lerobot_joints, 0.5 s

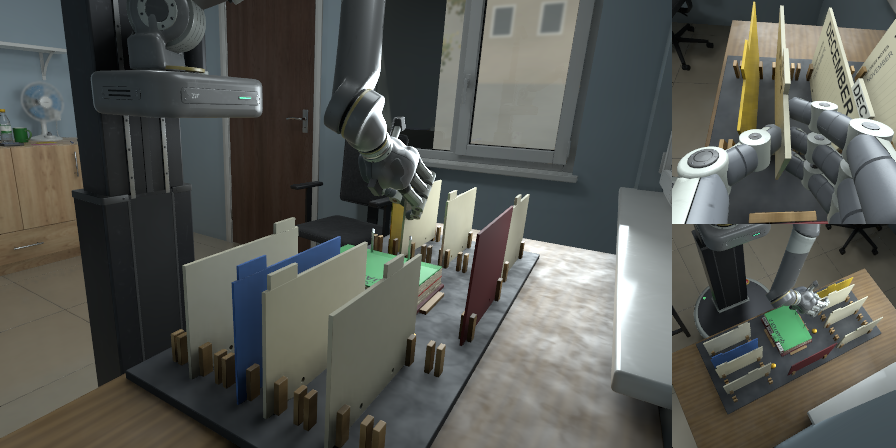R joints -36 55 -31 125 82 86 -105, 474 258 154, 6 76 -64, 100 -5 4, 0, tips 0 -12 175, 30 10 178, 0 10 177, -30 10 177. Torso joints 887. Base. Camera 827 -574 342, -52 81 -27, 84 55 4
{"j1.pos": -36.3, "j2.pos": 55.4, "j3.pos": -30.9, "j4.pos": 125.1, "j5.pos": 81.5, "j6.pos": 86.3, "j7.pos": -105.0, "grip.pos": 0, "thumb_x.pos": 0.0, "thumb_y.pos": -12.0, "thumb_z.pos": 175.1, "index_x.pos": 30.3, "index_y.pos": 10.2, "index_z.pos": 177.7, "middle_x.pos": 0.0, "middle_y.pos": 10.0, "middle_z.pos": 177.4, "ring_x.pos": -30.3, "ring_y.pos": 9.7, "ring_z.pos": 177.3, "t1.pos": 886.9, "forward.pos": 0.0, "left.pos": 0.0, "turn_left.pos": 0.0}

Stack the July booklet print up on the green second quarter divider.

{"j1.pos": -35.2, "j2.pos": 49.0, "j3.pos": -33.3, "j4.pos": 128.4, "j5.pos": 76.2, "j6.pos": 89.5, "j7.pos": -99.9, "grip.pos": 0, "thumb_x.pos": 0.0, "thumb_y.pos": 14.5, "thumb_z.pos": 160.7, "index_x.pos": 30.3, "index_y.pos": -3.5, "index_z.pos": 171.2, "middle_x.pos": 0.0, "middle_y.pos": -3.4, "middle_z.pos": 171.0, "ring_x.pos": -30.3, "ring_y.pos": -3.0, "ring_z.pos": 171.8, "t1.pos": 886.8, "forward.pos": 0.0, "left.pos": 0.0, "turn_left.pos": 0.0}
